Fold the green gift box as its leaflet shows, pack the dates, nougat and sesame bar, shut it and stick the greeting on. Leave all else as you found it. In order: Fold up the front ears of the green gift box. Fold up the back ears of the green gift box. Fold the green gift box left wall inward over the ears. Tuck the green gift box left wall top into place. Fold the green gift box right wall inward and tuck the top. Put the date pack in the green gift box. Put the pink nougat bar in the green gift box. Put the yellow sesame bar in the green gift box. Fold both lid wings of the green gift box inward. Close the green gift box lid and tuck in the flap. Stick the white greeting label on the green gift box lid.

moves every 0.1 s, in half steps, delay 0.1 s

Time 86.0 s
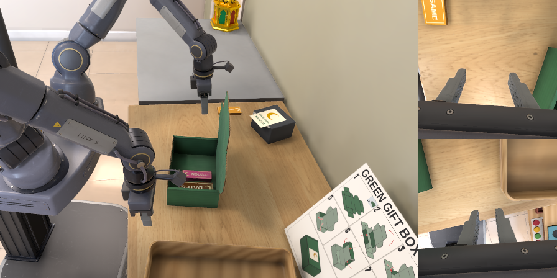C541 R481681378509600500501500400024e421571357 L516683504509600500506500400063e453581535

L615500518502496500500
L606498526
L569498554500496498500
L537498586500496498500e508530530
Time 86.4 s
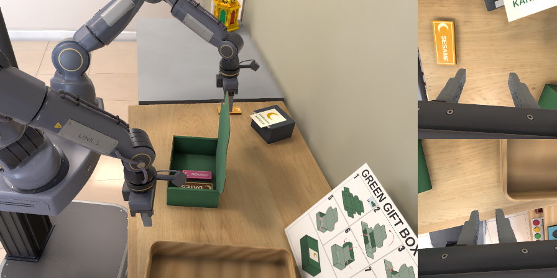C541 R482681378509600500501500400024e421571357 L538683509508600501509500400063e465591533

L508506608500494498500e488520545
L494520605e484518543
L490554575500496500500e500528532
L494582540e515540519
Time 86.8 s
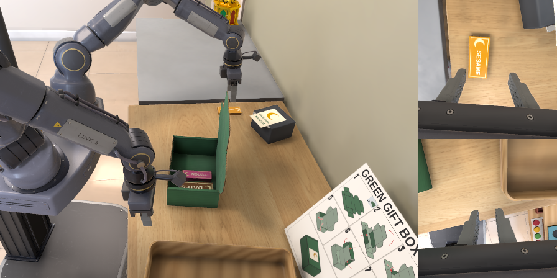C541 R481681378509600500501500400024e421571357 L540686530509600501512500401063e464596541

L497564512e516532507
L498526504e506514502
hold
hold
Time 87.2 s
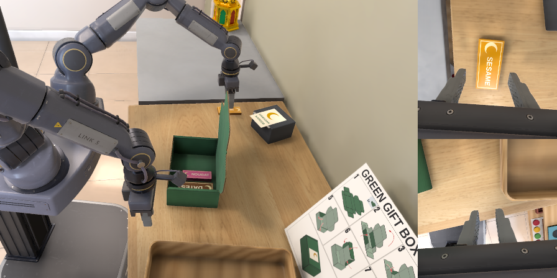C541 R482681378509600500501500400024e421571357 L540697533509600501513500401063e467601543

L498498498
hold
L498498496
L498496496
hold
L498498498
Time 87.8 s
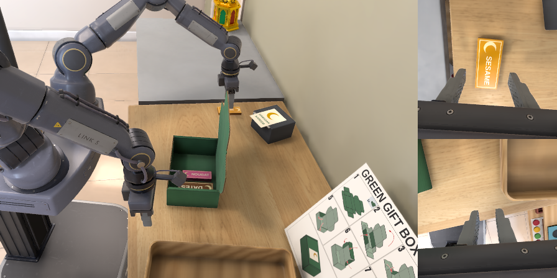C541 R482681378509600500501500400024e421571357 L540697532508600501513500401063e467601543

hold
hold
L498518500
L498538500
L498550500
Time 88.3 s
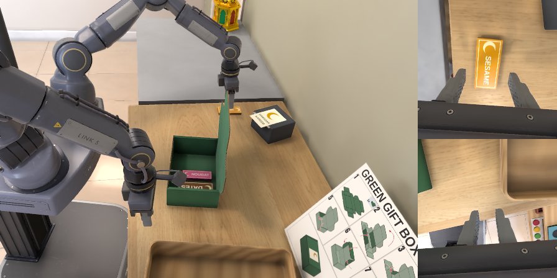C541 R481681378509600500501500400024e421571357 L540698532509600501513500401063e467602543

L500546500
L498530500
hold
hold
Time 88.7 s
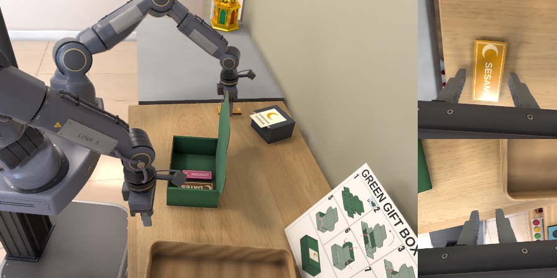C541 R482681378509600500501500400024e421571357 L540707532508600501513500401063e470606543

L500498500502500500494
L500498498
hold
hold
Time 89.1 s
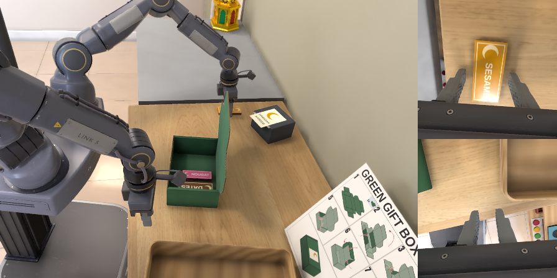C541 R482681378509600500501500400024e421571357 L540707532508600502513501401063e470606543

L498498500498500498494
hold
L498498500500500500494
L498498500
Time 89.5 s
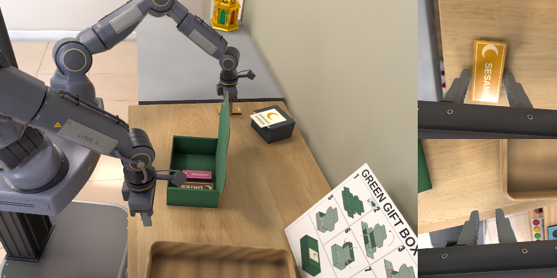C541 R482681378509600500501500400024e421571357 L540707532509600501513500401051e470606543

L498498500500500500494
hold
hold
hold
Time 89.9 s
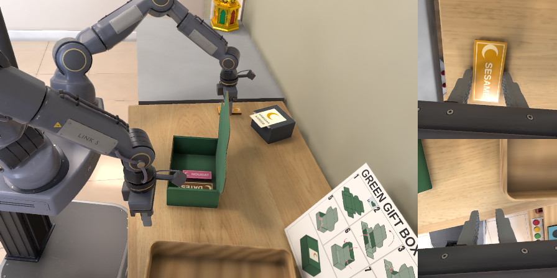C541 R482681378509600500501500400024e421571357 L540707532509600501513500401043e470606543

L498498500500500500494
L498490500
L498446500
L498398496e472450498
L487378487e462438496
L470400472e461440492
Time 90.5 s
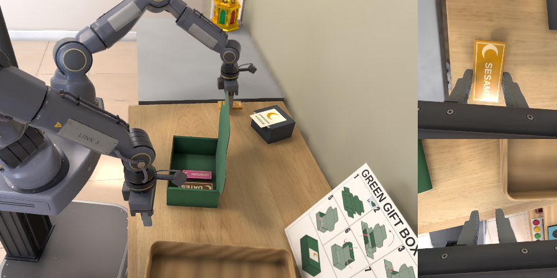C541 R482681378509600500501500400024e421571357 L540697532509600501513500401043e466601543

L445432445500504500500e457438486
L423466420500506500500e459442482
L408488403500506500500e461446478
L404496397500506500500e468452474
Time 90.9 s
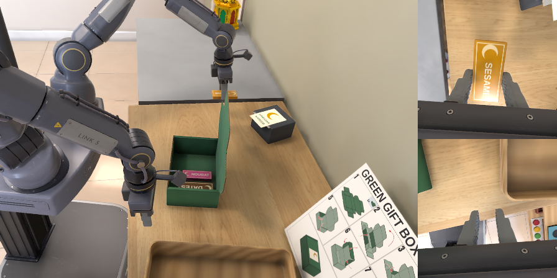C541 R481681378509600500501500400024e421571357 L530683522509600501511500401043e457588540

L409500387500506502500e480462467
L421500378500506502500
L439498373500506500500
L446498365498506500500
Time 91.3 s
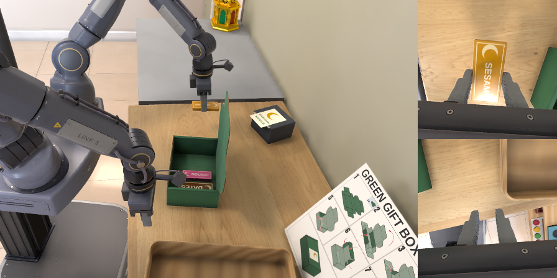C541 R481681378509600500501500400024e421571357 L512682499509600501507501400043e453579534

L466500368498506500500
L486502367e550518433
L515504367500504500500
L533504374500506500500
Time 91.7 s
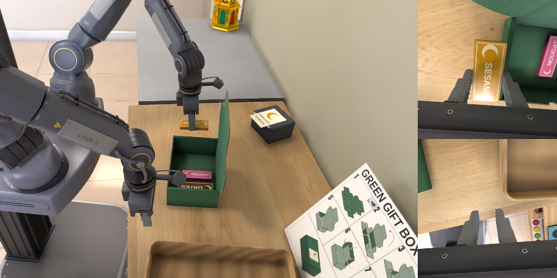C541 R481681378509600500501500400024e421571357 L505682472509600501503500400043e459579521

L527502416
L510500467
hold
hold
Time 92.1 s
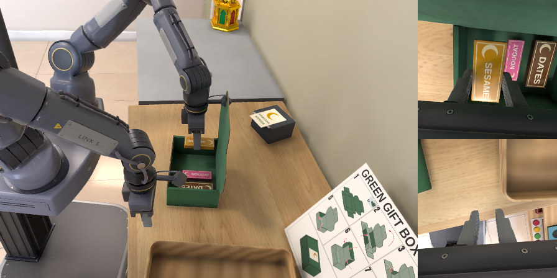C541 R482681377509600500501500400024e421571357 L510683454509600501500501400043e467584509

hold
hold
L500498504
L500498506
hold
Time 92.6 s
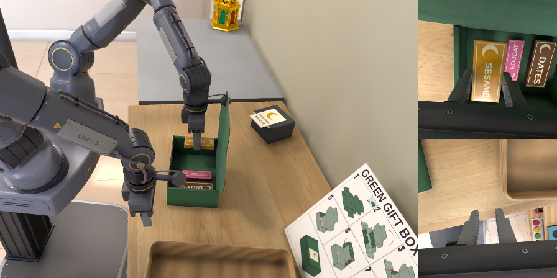C541 R481681377509600500501500400024e421571357 L510683454509600501500501400043e467584510

hold
hold
L498540500
L498580500
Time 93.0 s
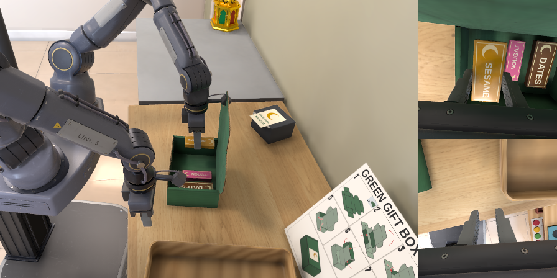C541 R481681378509600500501500400024e421571357 L510684455509600500500500400043e467584510

L498600502
L498586502e537546484
L498564502
L498546500
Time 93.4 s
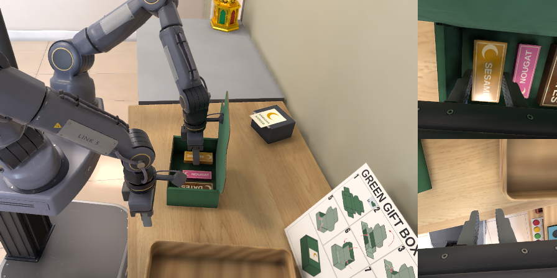C541 R482681377509600500501500400024e421571357 L510703455509600501500501400043e474591506

L498522500
hold
hold
hold
Re501508488
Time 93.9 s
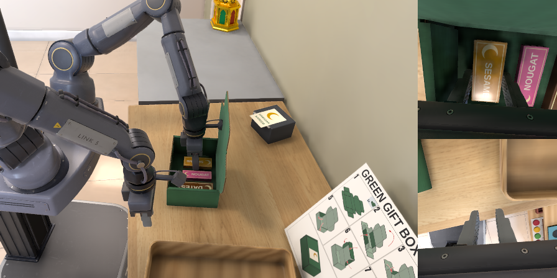C541 R481681378509600500501500400024e421571357 L510706455509600501500501400043e476595505

Re499516474
Re498522466
Re498524466
Re498526464
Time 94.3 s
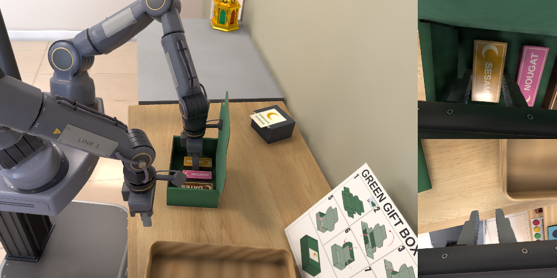C541 R482681377509600500501500400024e420573353 L510706455509600501500500400043e476595505

Re498530462
Re500534460
Re500538458
Re500530470
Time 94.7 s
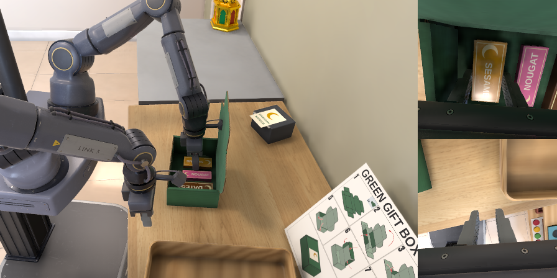C541 R482681377509600500501500400024e419579345 L510706455509600501500501400043e476595505

hold
hold
hold
L498498502
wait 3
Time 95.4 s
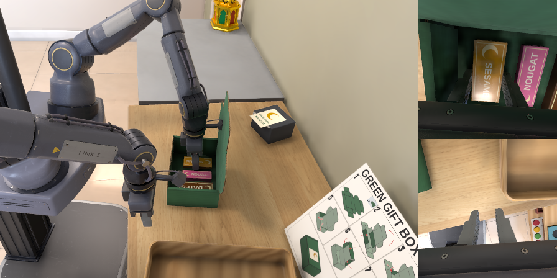C541 R482681377509600500501500400024e419582342 L510706455509600501500501400043e476595505

L498498500500500500510
L498498500500500500508
hold
hold
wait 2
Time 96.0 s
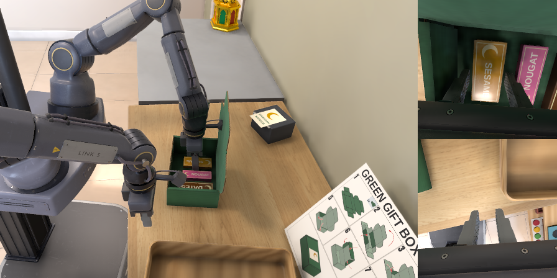C541 R481681377509600500501500400024e419582342 L510706454509600501500501400051e476595505

R502494506498494500512 L498488502
R523478519498470500500 L494446502500500496500
R544460534496444502500 L492402504500500494500
R554450539494430502500e550530491 L490380507500506492500
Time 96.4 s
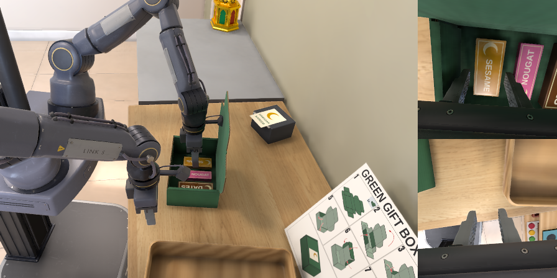C541 R485678380509600501515499401036e420583342 L509700455511599501500501400051e475592505

R554450541494428502500e554532495 L489388517502520496485
R554450541496428500500e556532499 L492402539504550500500
R554450541496428500500e558528505 L495418560508576504500
R554450539494428500500e563528512 L498426574508592506500
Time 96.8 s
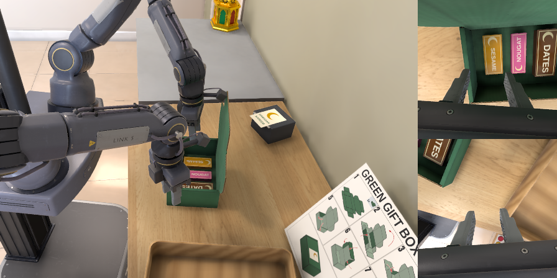C541 R496668388507600501561497421036e431589341 L508678460513599499477502403045e463581514

R556452539494428502500e565528520 L498428576510598507500
R558458535496432502500e567530524 L502430574510600507500
R564464530496438502500e568532528 L510434568510596507500
R567472522496446502500 L531446550508586508500
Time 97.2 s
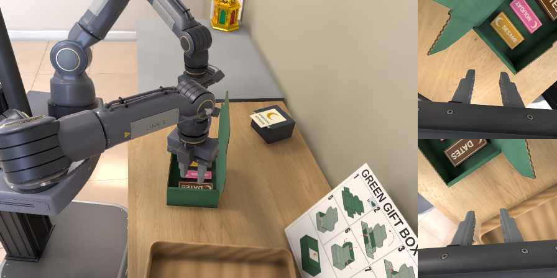C541 R508659395504600501592496460036e444595344 L508663475508600499421505439036e454578529

R575478518498450504500 L556456531506580508500
R579484512498454504500 L583470507504570508500
R573488510498460504500 L592480495502560508500
R544492508498476502500 L562490493500536506500e557546477
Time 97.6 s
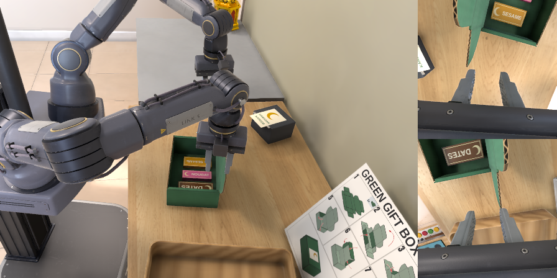C541 R524655399501600500600499494036e458601352 L522655480502600500401502489036e459583531

R512496501500492500500 L520496499
hold
R496496500
R500498500500500500500
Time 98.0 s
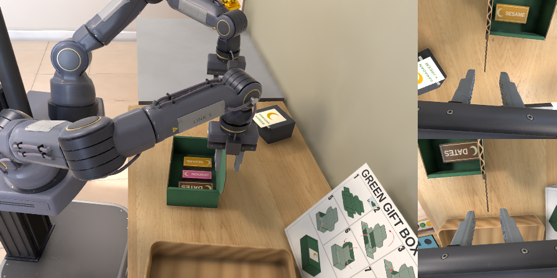C541 R528654399500600500600500501036e462603356 L527654480500600500400500499036e466589529

hold
R498500500 L498500498
L498500498
hold
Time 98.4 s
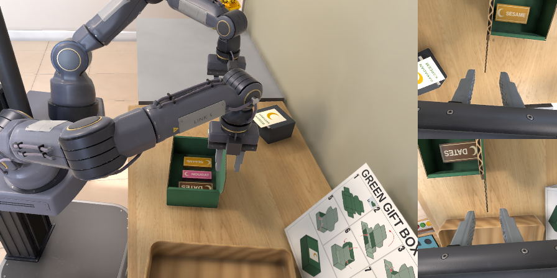C541 R528654399500600500600500501036e462603357 L527654479500600500400500499036e466589528

hold
R498502502 L498502500
R498522504 L498522496
R498544506e510526493 L498544494
R498554506e512530491 L498554496
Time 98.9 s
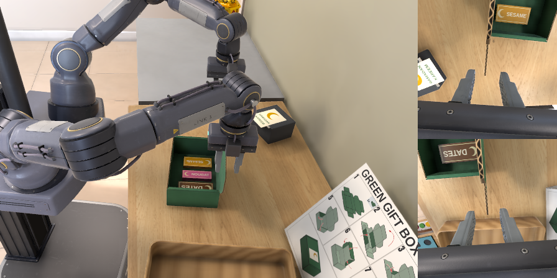C541 R528657400500600500600500501036e462604356 L527657479500600500400500499036e466589528

R496550504e510526491 L498550498
R496530502 L498530500
hold
hold
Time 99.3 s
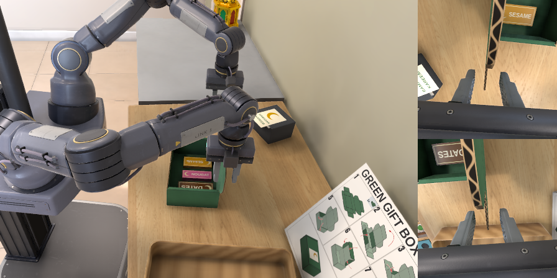C541 R528666400500600500600500501036e464608355 L527666478500600500400500499036e468592529

R498498500500500500464 L498498500500502500464
hold
hold
hold
hold
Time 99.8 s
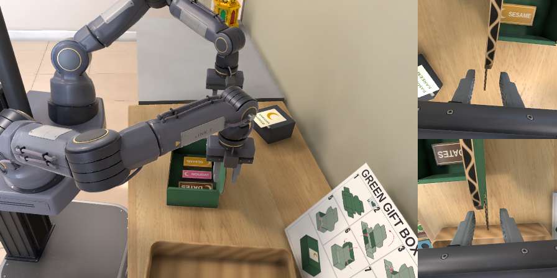C541 R528666400500600500600500501033e464608355 L527666478500600500400500500036e469592529

hold
hold
hold
hold
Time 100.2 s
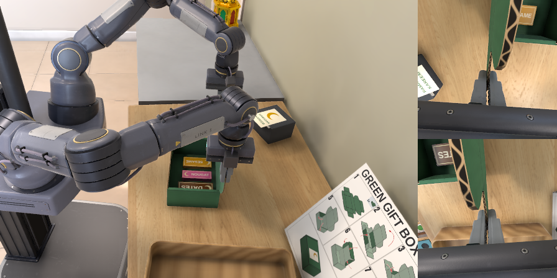C541 R528666400500600500600500501002e464608355 L527666478500600500400500500002e469592529

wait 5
L496498500
hold
hold
hold
R482498503500532498500 L482498497500468496500
R464500506500564496500 L466498494500436494500
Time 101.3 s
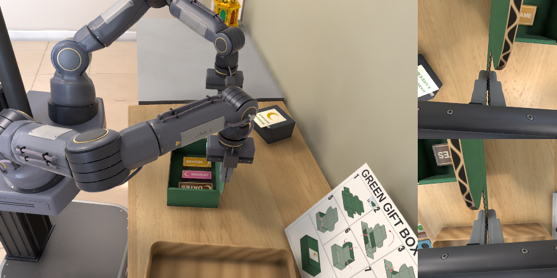C541 R528666400500600500600500501002e464608355 L527666478500600500400500500002e468592529

R457500510502580494500e471472484 L457500488500420494500
R459500516502582496500e475476489 L459500484498418494500
R463500520504580496500 L463500480496420496500
R465502524504580496500 L467500476496420496500
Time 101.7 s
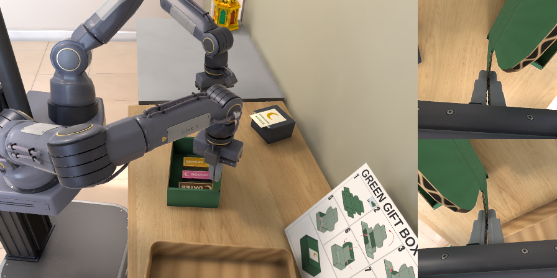C541 R521666402504600500588497453002e458603352 L520666477504600500413504452002e462585528

R468502528504580496500 L470502472496420494500e487480481
R472502532506580496500 L472502470494418494500
R476502533506582496500e495478516 L478502465494418494500
R482502535508580496500e499480518 L482502465492420494500
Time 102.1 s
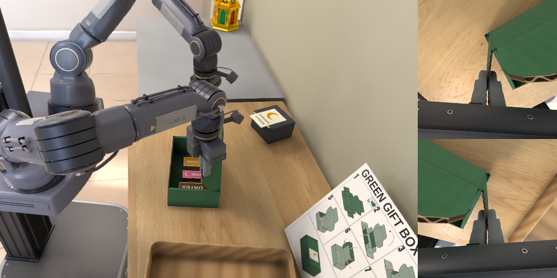C541 R515667407508600500549496413002e454596353 L514667472507600500452504412002e459580525

R482506531507566488500e491476511 L482506469491434486500
R479512523507552480500 L479512477493450478500
R471522514506532466500 L471522488494470464500
R466530504504512456500 L468530496497488454500
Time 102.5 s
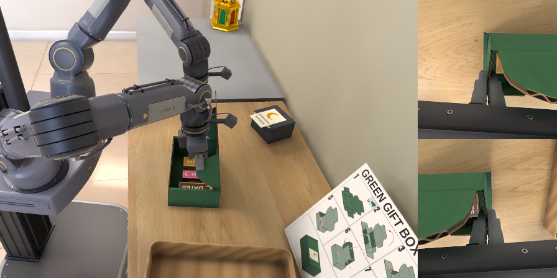C541 R511668413517599500502500400002e452590355 L510668466516599501499501400002e455575519

R464534498499502452500e456464500 L466534500501496450500
R468536498499500454500e474478505 L470536502501498452500
R476538497500500456500e498496506 L474536503499500454500
R478536497500502458500e522518501 L478536503500500458500
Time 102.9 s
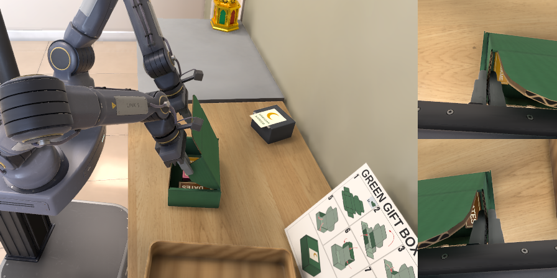C541 R505675413548588500498501400002e443583355 L504675465548588501504499400002e448569512

R482540497500502458500 L482538503500498458500
R486544499502502456500 L486542503499498454500
R490538501502502460513 L490536499498498458500
R494522500503502476500 L494520498497498474500
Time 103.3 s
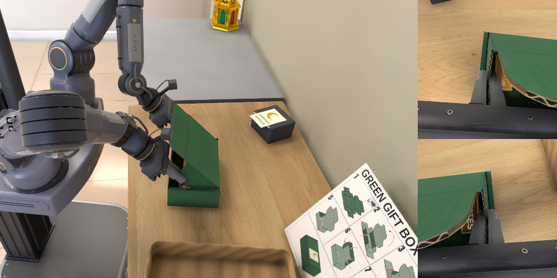C541 R501683413573568500499501400002e452592354 L500683465573568501502499400002e457574501

L498504498
hold
hold
hold
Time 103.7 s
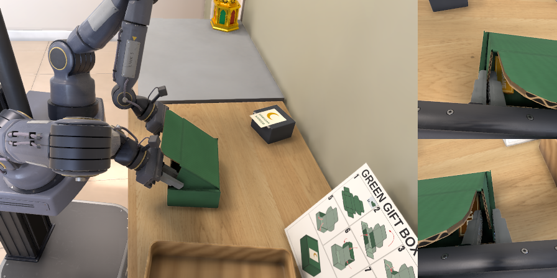C541 R500686413580560501499503400015e458600354 L499686465580560501503498400002e463579495

R490494501
R466486502
R449480489
R458482458496502502500
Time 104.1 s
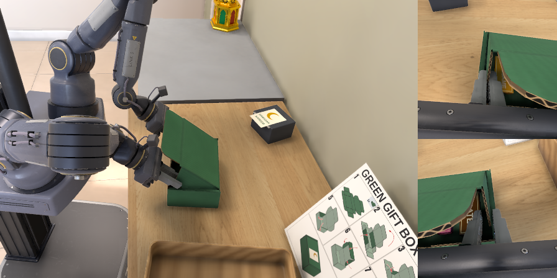C541 R498685413580560501499503400015e457599354 L499686465580561501503498400002e463579495

R474488425494502506500
R493492404490500509500
R509494403483492513485
R532496430467474522500
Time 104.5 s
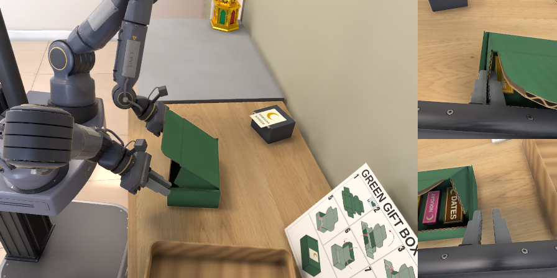C541 R492682401578563498498499400015e442590347 L499686465580561501503498400002e463579495

R548492463460458528500
R553490487460454528500
R550490495461454526500e506456568
R546492499463456526500e518462577
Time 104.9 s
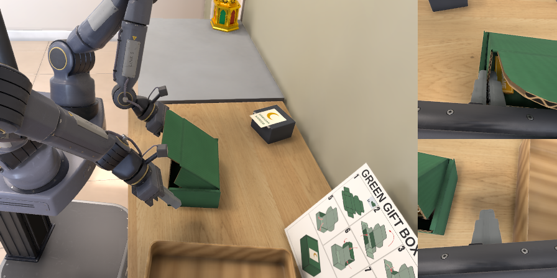C541 R500681390566575498524476406000e430576354 L499686465580561501503498400002e463579495

R540490498467460524500e522468575
R538490498469464520500e523482561
R538490496469466520500
R540494498465462522500
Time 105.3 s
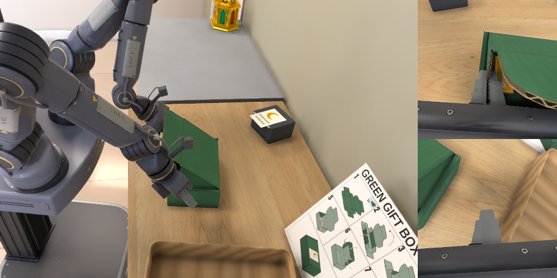C541 R510679389554584496553462424000e434570368 L499686465580561501503498400002e463579495

R546494501463454526500
R551496515464452528500
R552498539471452526500
R548504565481456521500
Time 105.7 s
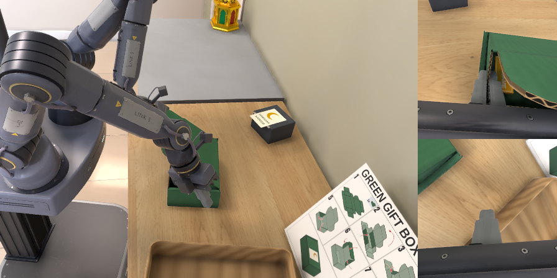C541 R520678390541590488579458455000e442575369 L499686465580561501503498400002e463579495

R543510590493462514500
R540514610501468510500
R538516614505472510500
R534518614505472510500
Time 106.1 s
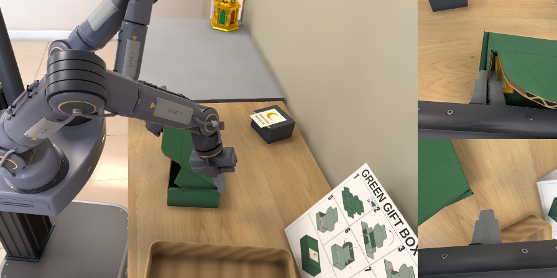C541 R529680406533594492592466481000e455583374 L499686465580560501503498400002e463579495

R526524601504476506500
R513530583502482502500
R500538562500488500500
R489542551500494496500e524524529
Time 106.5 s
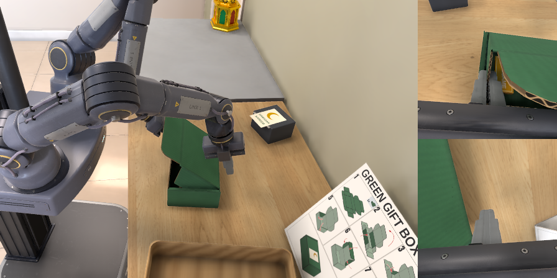C541 R535685428529596499596471496000e466592383 L499686465580561501503498400002e463579495

R485544545500496494500e520520529
R484540541500496496500e516516529
R489524523
R496506506
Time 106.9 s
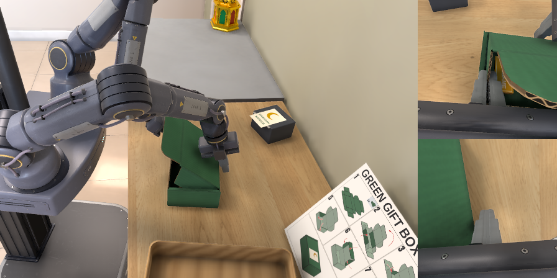C541 R533694437531595500595469501000e470595389 L499686465580561501503498400002e463579495

hold
hold
R498502500 L500498500500500498513
hold
hold
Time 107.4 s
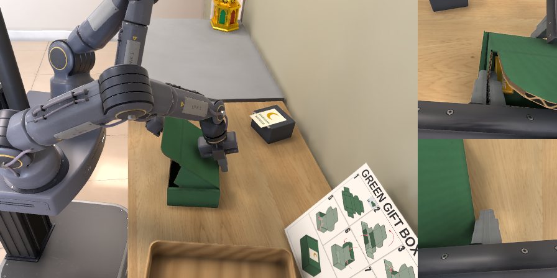C541 R533695438530595500595470501000e471596390 L499686465580560501503498400002e463579495

hold
L498498500
hold
L488496499
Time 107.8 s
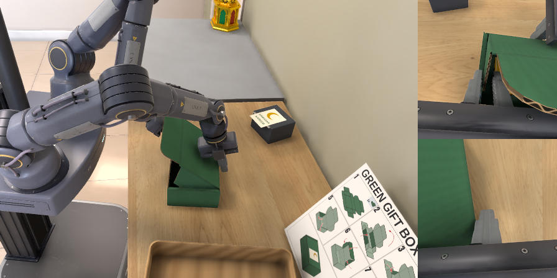C541 R533695438530595500595470501000e471596390 L500686465580560501503498400015e464580495

L464488500e483486489
L447480513500500502500e474478495
L454482545504498504500
R498502500 L470486578506496508500
